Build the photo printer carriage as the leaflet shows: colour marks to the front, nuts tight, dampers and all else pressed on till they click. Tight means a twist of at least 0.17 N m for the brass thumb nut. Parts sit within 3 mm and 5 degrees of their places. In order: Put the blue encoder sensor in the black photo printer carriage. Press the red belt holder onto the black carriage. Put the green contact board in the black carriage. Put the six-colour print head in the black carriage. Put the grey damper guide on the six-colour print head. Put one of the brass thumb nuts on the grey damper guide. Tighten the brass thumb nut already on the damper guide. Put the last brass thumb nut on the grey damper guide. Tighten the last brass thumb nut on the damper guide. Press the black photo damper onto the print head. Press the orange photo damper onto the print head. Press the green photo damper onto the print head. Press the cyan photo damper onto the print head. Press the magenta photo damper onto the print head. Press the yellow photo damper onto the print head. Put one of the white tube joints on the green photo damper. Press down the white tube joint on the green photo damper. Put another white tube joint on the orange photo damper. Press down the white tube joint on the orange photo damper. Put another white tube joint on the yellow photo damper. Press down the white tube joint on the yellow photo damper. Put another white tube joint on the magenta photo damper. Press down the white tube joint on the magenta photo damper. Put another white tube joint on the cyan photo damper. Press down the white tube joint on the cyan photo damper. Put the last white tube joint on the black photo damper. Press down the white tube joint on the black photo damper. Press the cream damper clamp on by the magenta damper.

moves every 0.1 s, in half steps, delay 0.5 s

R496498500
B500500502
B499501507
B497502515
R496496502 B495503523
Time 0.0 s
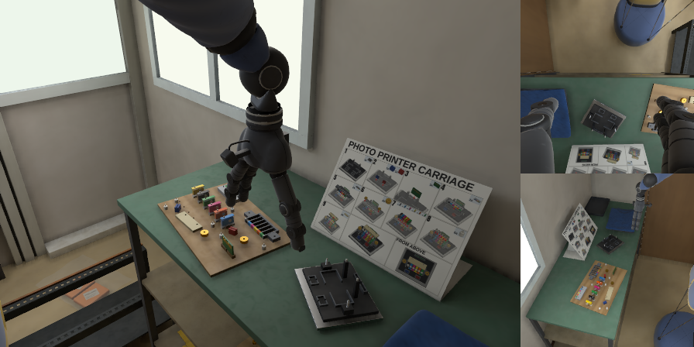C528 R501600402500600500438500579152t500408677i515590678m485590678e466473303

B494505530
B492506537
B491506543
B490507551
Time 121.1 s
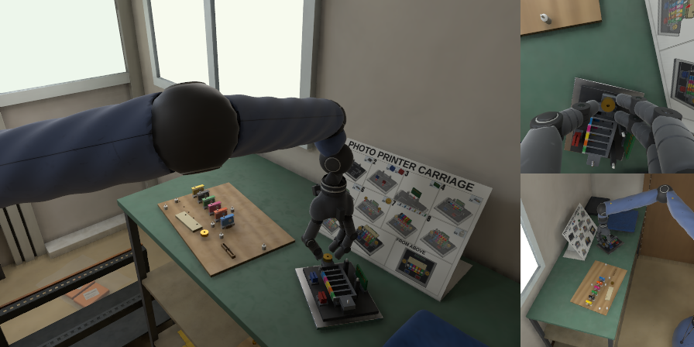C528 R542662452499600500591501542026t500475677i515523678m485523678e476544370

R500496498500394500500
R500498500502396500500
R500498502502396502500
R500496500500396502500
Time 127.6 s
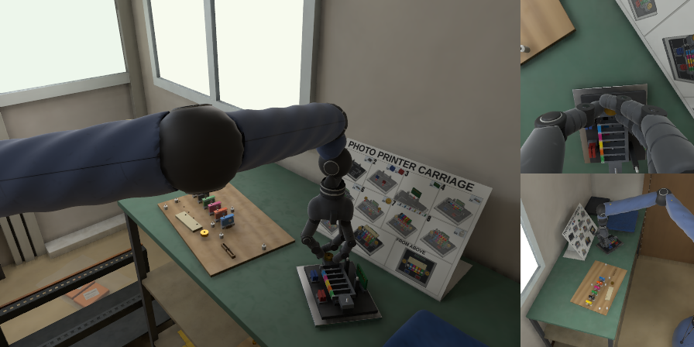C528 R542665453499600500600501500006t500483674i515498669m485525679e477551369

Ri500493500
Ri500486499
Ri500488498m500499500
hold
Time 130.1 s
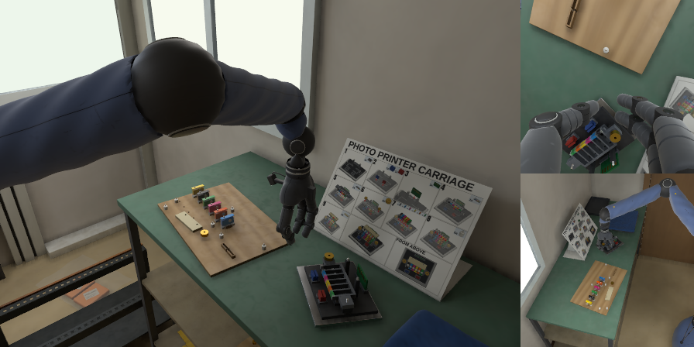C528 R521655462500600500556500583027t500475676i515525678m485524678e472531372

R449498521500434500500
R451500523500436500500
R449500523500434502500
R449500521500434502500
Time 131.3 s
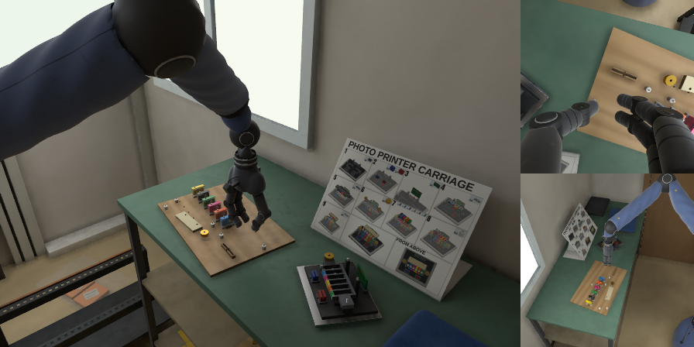C528 R489656477501600500420501559027t500475676i515525678m485524678e465515384

R451506521500434500500e495498538
R451508519500434500500
R451510521500434502500
R451512519500434502500
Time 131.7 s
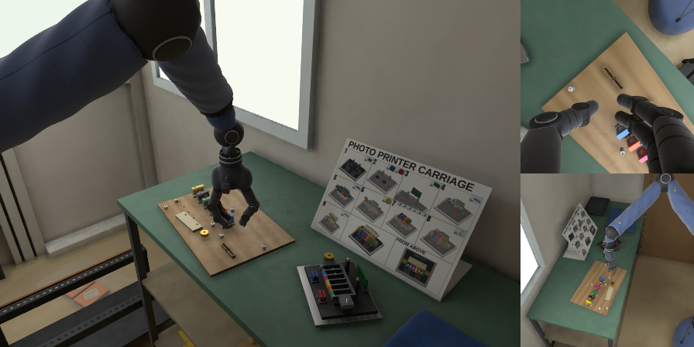C528 R479657482501600501401501513027t500475676i515525678m485524678e463512389

R453516519502438500500
R457520517502444500500
R470526511500464502500
R484530506
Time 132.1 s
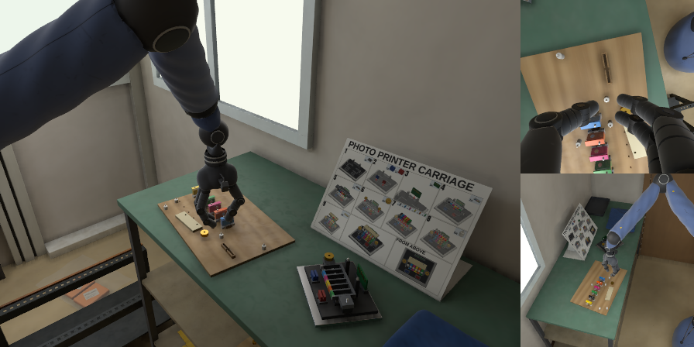C528 R468659487501600501407501463027t500475676i515525678m485524678e461510396

R494518502502500500500
R498502498
hold
hold
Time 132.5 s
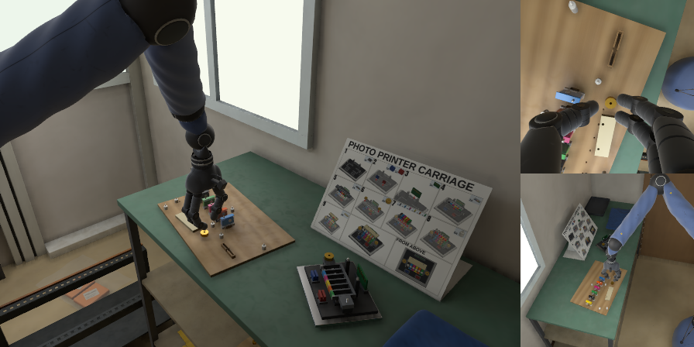C528 R458663492500600501435501424027t500475676i515525678m485524678e460509404

hold
hold
R500498496
hold
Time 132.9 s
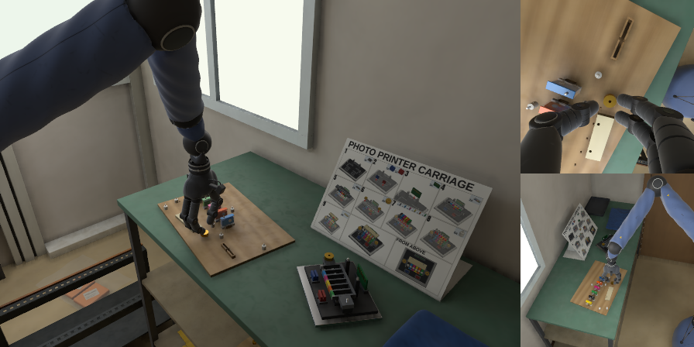C528 R456668493499600501439500421027t500475676i515525678m485524678e461511407

hold
R500496498
hold
hold
R500512496
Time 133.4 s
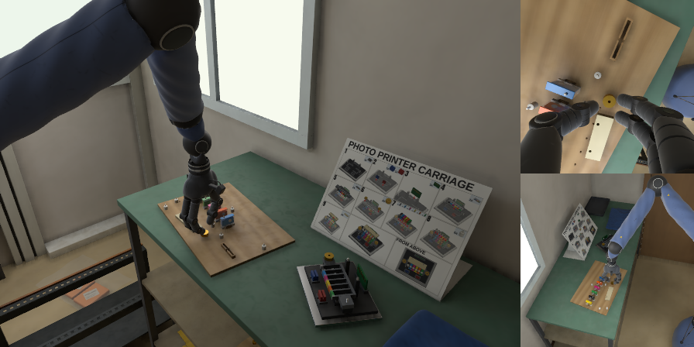C528 R457668492499600501439500421027t500475676i515525678m485524678e461511406

R500526496
R500528498
R500520498
R498508496
R498498498500498498500
R498498498
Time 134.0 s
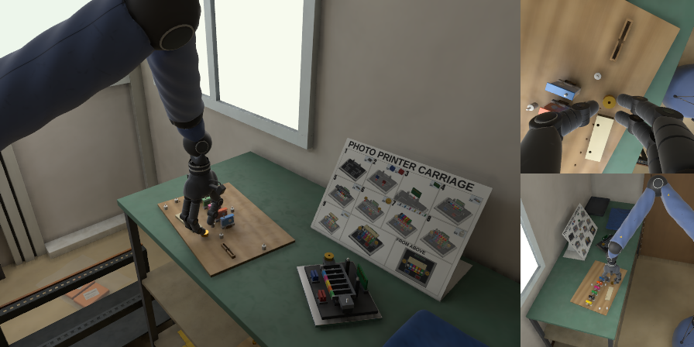C528 R457669492500600501439501421027t500475676i515525678m485524678e461512407

R498498498500500500500m500501500
Rt500503500i500496500m500496500
Rt500510500i500489500m500490500
Rt500507498i500495499m500494499
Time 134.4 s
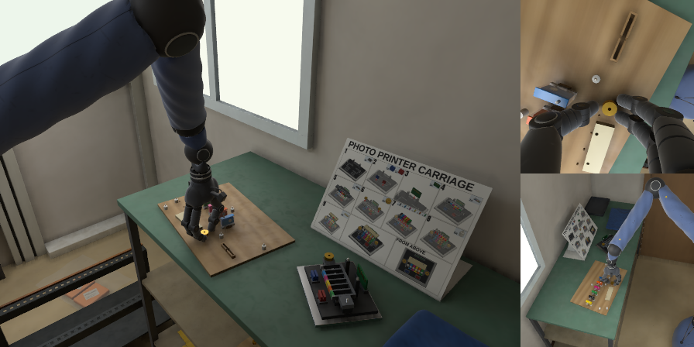C528 R457674492499600501439500421027t500475676i515525678m485524678e462514409

Rt500516494i500488496m500488496
Rt500520491i500486494m500484493
Rt500513495i500490497m500488496
Ri500491497m500488496
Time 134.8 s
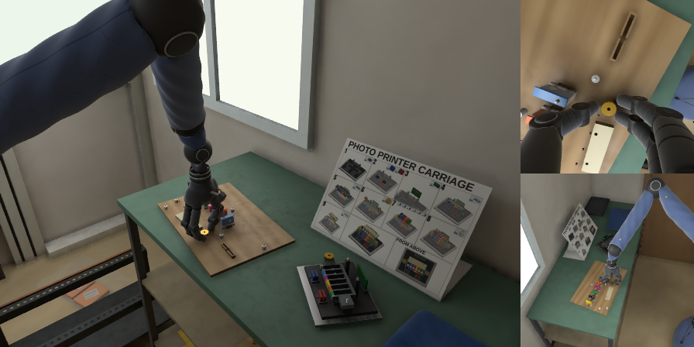C528 R457674492500600501439500421026t500475676i515524678m485523678e462514409

hold
Rt500512495i500490496m500487495
R500494498t500513495
R504478496m500486495
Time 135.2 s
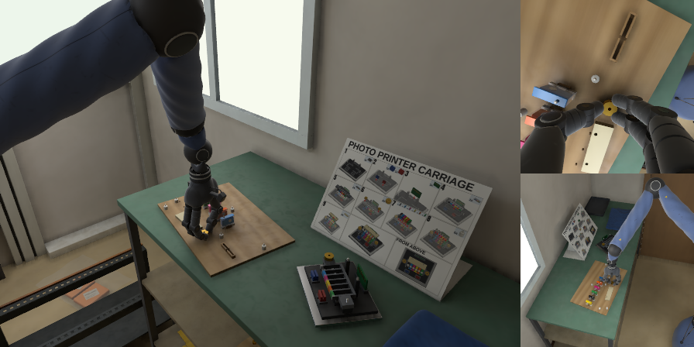C528 R457674492500600501439500421011t500484675i515516677m485517677e462514409

R510458490500496500500t500514494i500489496
R529450473500482500500t500515494m500486495
R549452455500466500500i500488496m500485495
R570458440500456502500t500517493i500488495m500484494e483460459
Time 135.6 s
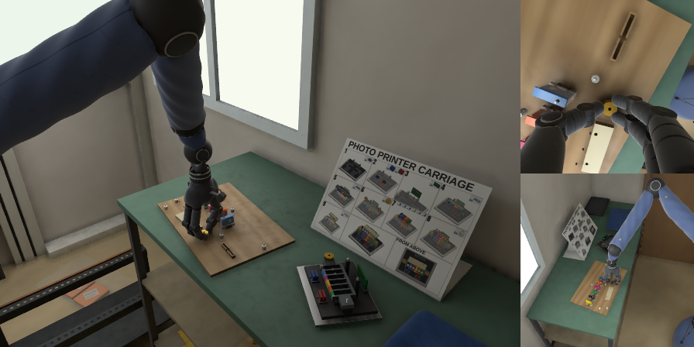C528 R457674492500600501439500421011t500483675i515516677m485517677e462514409

R582462430500450502500t500518492i500486495m500483493e481462461
R588468427500448500500e479464469
R590474425498446500500e481470479
R590476425498446500500
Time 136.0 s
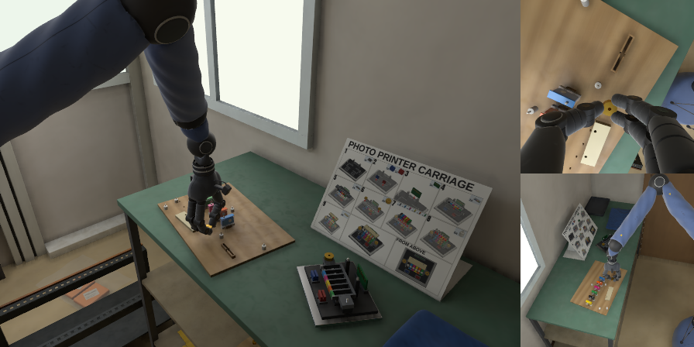C528 R462666488500600501447501415011t500483675i515516677m485517678e460509405

R590480425498446500500
R590482423498446500500
R590486423500448500500
R592488423500448498500
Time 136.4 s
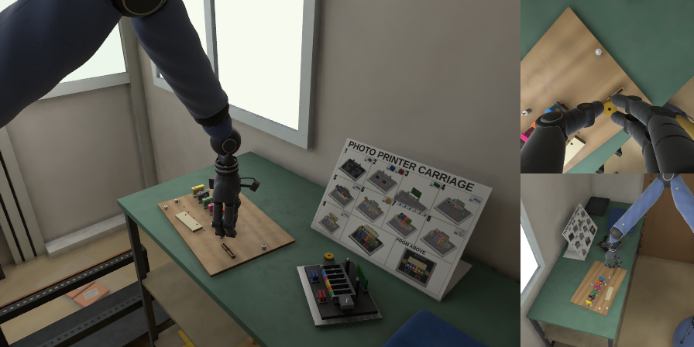C528 R480659473499600500482500402010t500483675i515515677m485517678e454498395

R592490423498446498500
R590492423498444500500e510512516
R590494425500446500500
R590498425500448498500
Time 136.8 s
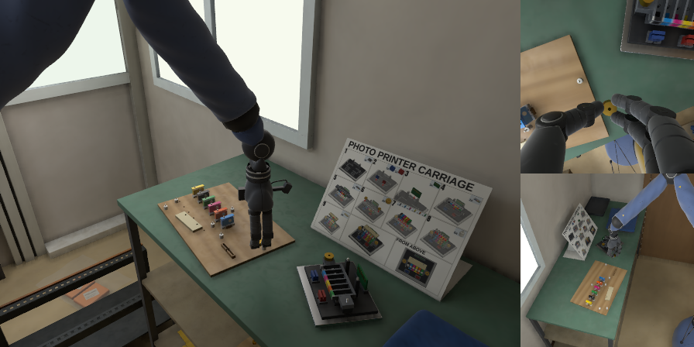C528 R500656456499600499523499403010t500483675i515515677m485517678e450492392

R586500424498448498500
R578504432498452498500
R570508442500460498500
R559514450500470498500e532544505
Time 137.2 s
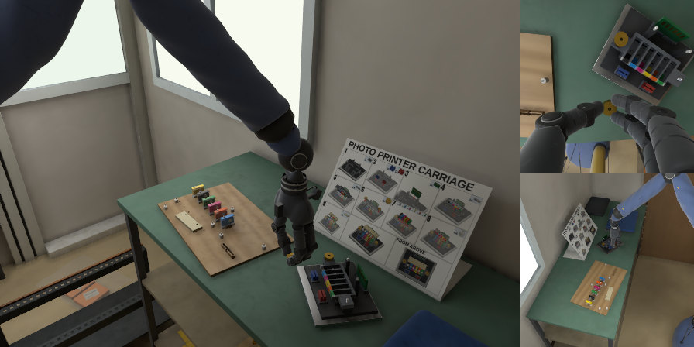C528 R520654439499600498560499420010t500483675i515515677m485517678e448491393

R545520459500478498500
R525526477500486498500
R506530492500492498500
R500518500
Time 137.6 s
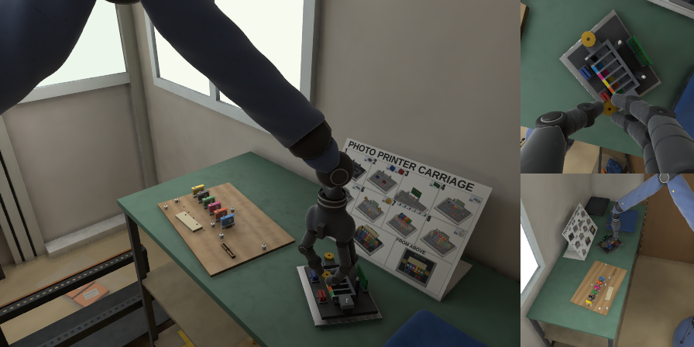C528 R539655424500600498585499448010t500483675i515515677m485517678e451494397

hold
R496498500
hold
hold
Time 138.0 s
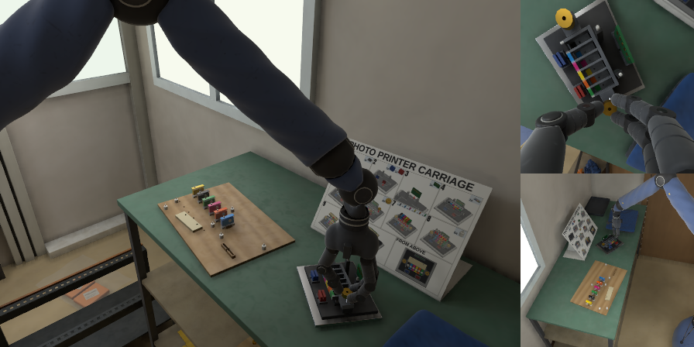C528 R548661417500600498592499461010t500483675i515515677m485517678e456501397

R498496506498500498500
R500496508498500496500
R500498506
R498500500
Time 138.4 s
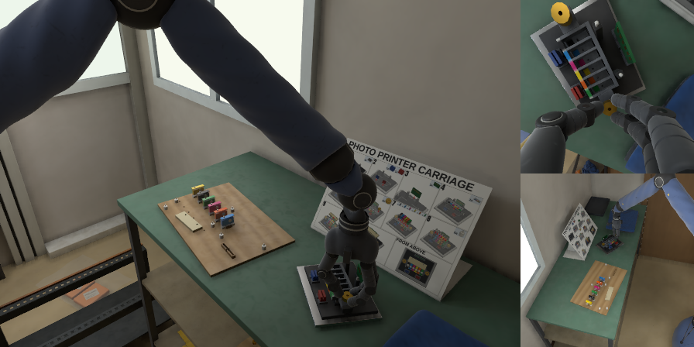C528 R548663416501600498592498462010t500483675i515515677m485516677e457503397

R498502500
R498504500
R496504500
R496502500500504500500
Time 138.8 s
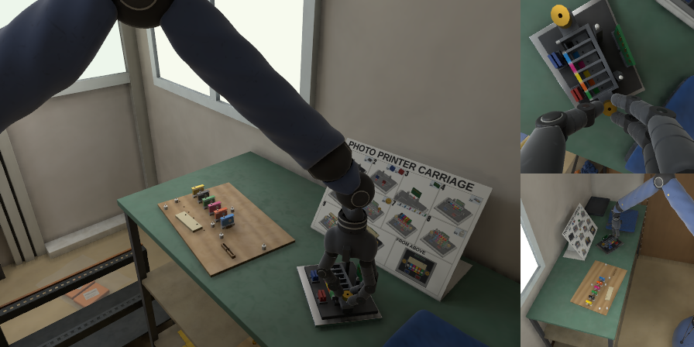C528 R548663417503600497592496462010t500483675i515515677m485516677e457502399

R496500502500522500500
R498500502500546500500
R498500504502576500500e523530461
R500500504502598500500
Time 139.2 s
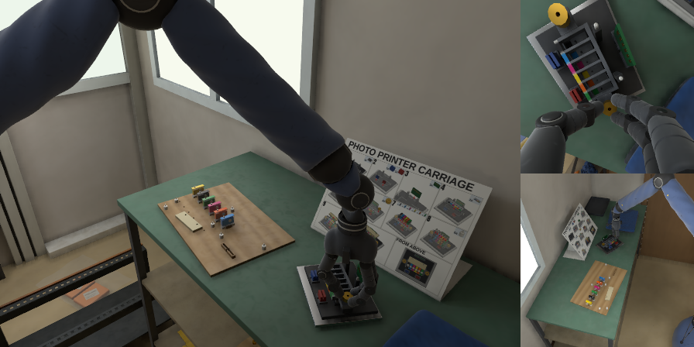C528 R548664417503600497592496462010t500483675i515515677m485516678e457503399

R500500504500608500500e527542451
R500500504500608500500
R500498504500608500500
R500498504500608500500e527552453
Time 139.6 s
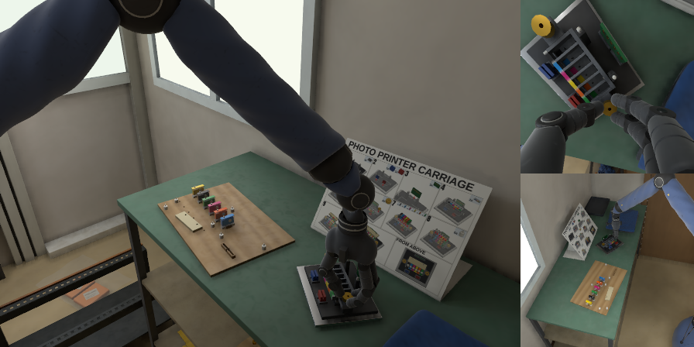C528 R548664418502600497580496441010t500483675i515515677m485516677e458504397

R500498504500610500500
R500498502500610500500
R500498502500608500500
R500498502500608500500e523562453
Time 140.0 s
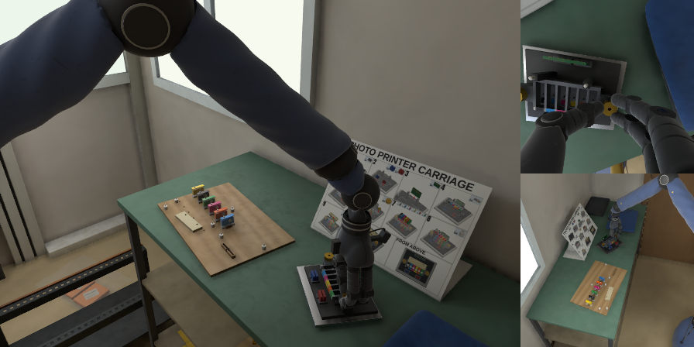C528 R549664418499600497513497401010t500483675i515515677m485516677e462509384

R500496502500608500500
R498496502500610500500
R498496502500610498500
R498496502500608498500e515564458
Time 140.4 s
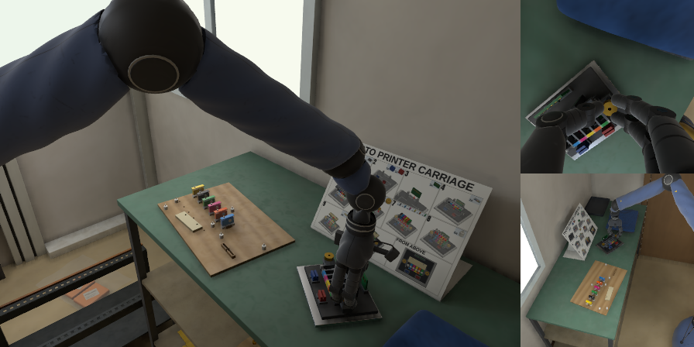C528 R550665417497600499436497423010t500484675i515515677m485517677e466517371

R496496502502606500500
R496496502502606500500
R496496504500604500500
R496494504500604500500
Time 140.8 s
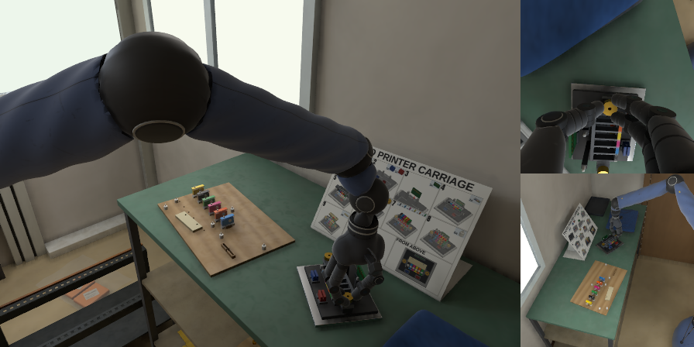C528 R550665416496600502400497494010t500484675i515516677m485517677e469528359

R496494506502602498500
R496494504502600498500e511560482
R496494504500574500500
R498494506500534500500
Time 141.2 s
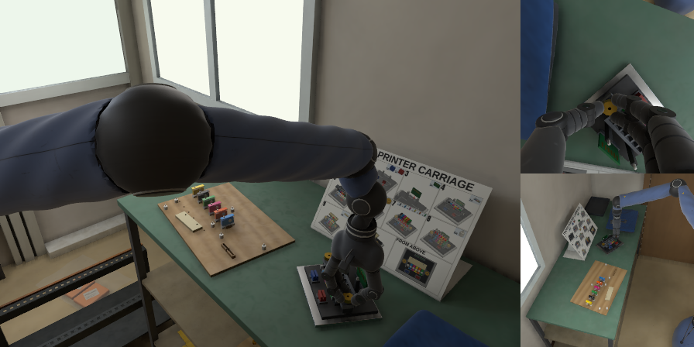C528 R550665416498600504426496567010t500483675i515516677m485516677e470539347

hold
hold
R500494504t500514494i500491496m500489495
Rt500504499i500497499m500497499
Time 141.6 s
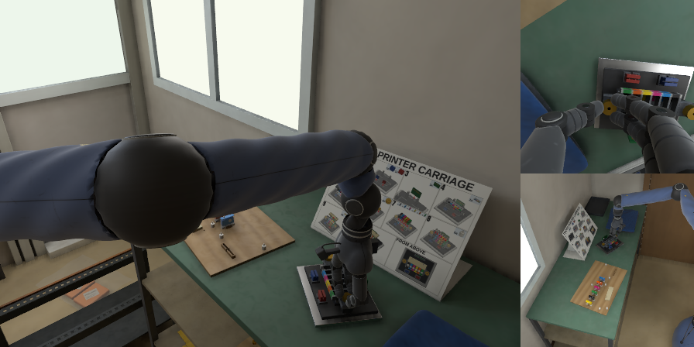C528 R549665415501600504490496599010t500483676i515515677m485516677e471549339

Rt500499500i500501500m500501500
Rt500498500i500502500m500502500
Rt500498500i500504500m500503500
Rt500497499i500505500m500505500
Rt500495499i500507500m500506500
Rt500495500
Rt500498501i500503501
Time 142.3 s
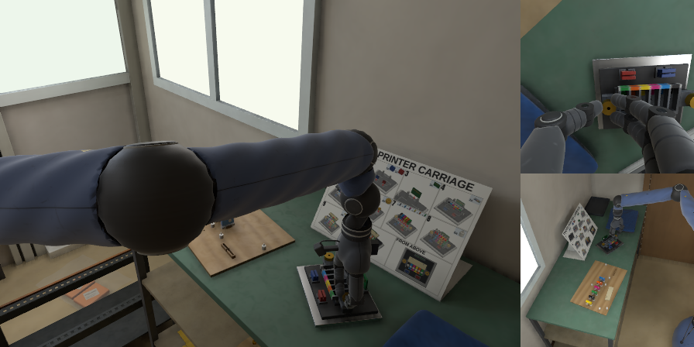C528 R549665416501600504498496600013t500481676i515515677m485516678e471551339

Rm500502501
R496496500500496500500
R494488500494476502500
R494480500490452502500
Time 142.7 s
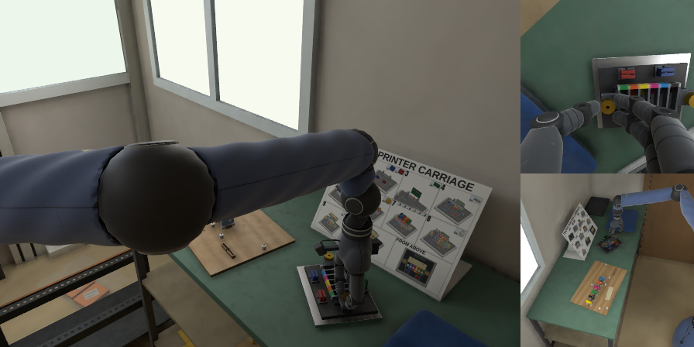C528 R549665416502600504498496600022t500476676i515521677m485521677e471551339

R496480502494428502500
R498484500498408502500
R500490500500400500500
R500494502500398500500e499466536
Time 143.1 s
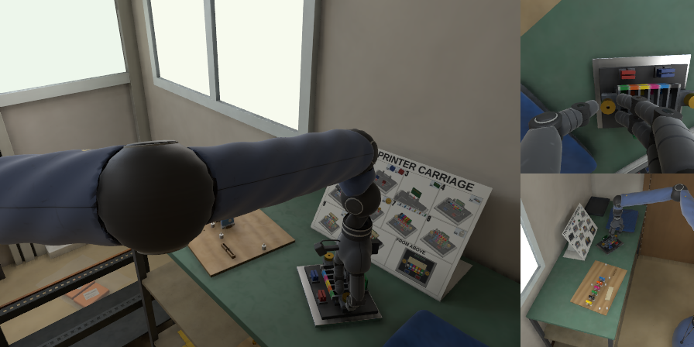C528 R549665416501600504494497600028t500474677i515524678m485524678e471551339

R498496502500394500500
R498498502500394500500
R498498502500396500500
R496496502500396500500
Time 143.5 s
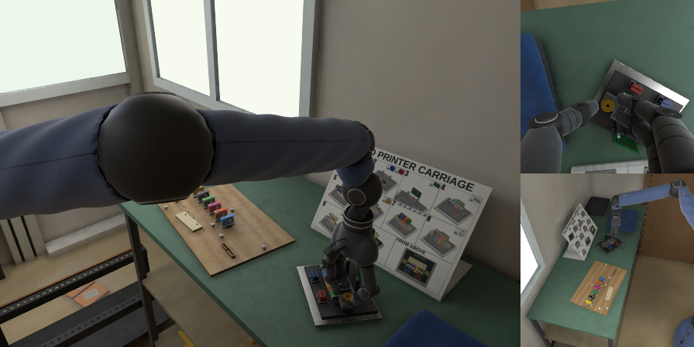C528 R549661416500600500440500580027t500474677i515524678m485524678e470541346

R496496502500396500500e495468546
R496496502500396500500
R496496502500396500500
R496496502500396500500
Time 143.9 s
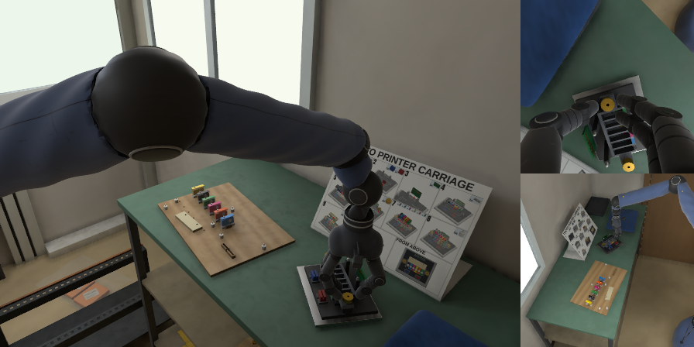C528 R549661416500600500401500513027t500474677i515524678m485524678e469531352

R494498502502396502500e495476550
R494498500502396502500
R496504498502396500500
R494510500500396500500e496490558
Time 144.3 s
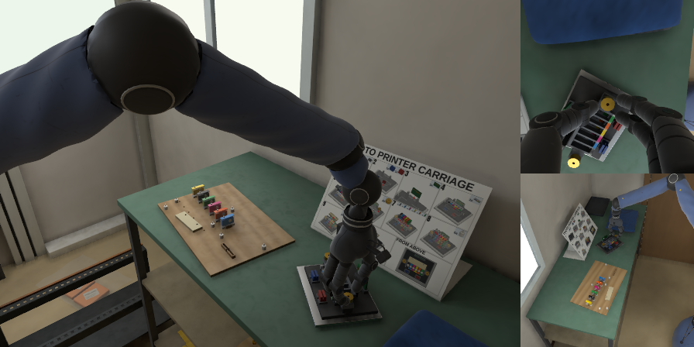C528 R549661417500600499422499438027t500474677i515524678m485524678e466520361

R494512500500396500500
R494512500502404500500
R496506498502440500500
R496498498500480500500
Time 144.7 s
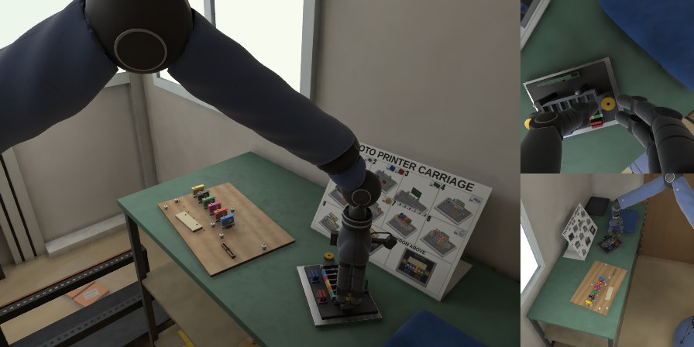C528 R549661417500600500489500401027t500474677i515524678m485524678e463512372

hold
hold
R498498502
hold
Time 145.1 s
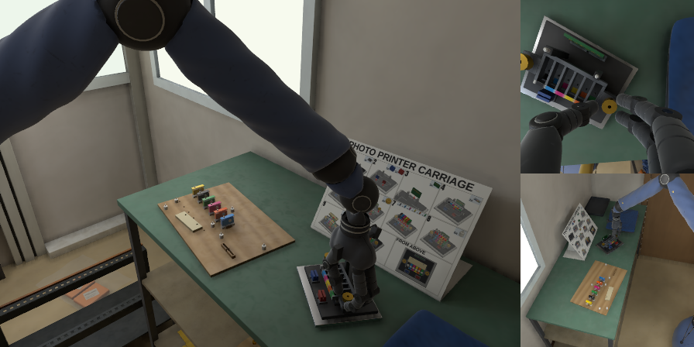C528 R548665417500600500559500419027t500474677i515524678m485524678e461507384

R498496504
R496496504
R496498504
hold
hold
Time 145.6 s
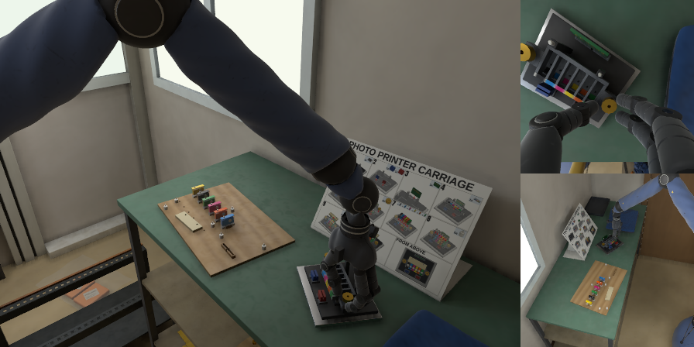C528 R548665417500600500561500421027t500474677i515524678m485524678e460507385

R502494500t500503500i500497500m500497500
R506490502500504500500t500510500i500494500m500489500
R504492502500522500500t500505500m500494500
R500494502500546498500t500505500i500494500m500494500e515526476
